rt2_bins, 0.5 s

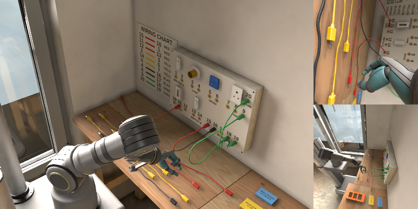R 443 -46 77, 32 -64 -70, 89 45 0, 10, tips 13 24 104, 13 55 106, 6 37 62. Base. Camera -183 -690 993, 52 64 -57, 77 -63 0

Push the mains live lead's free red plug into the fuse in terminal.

0 176 55 118 127 126 56 224 128 128 128 128 128 128 128 128 128 128 128 128
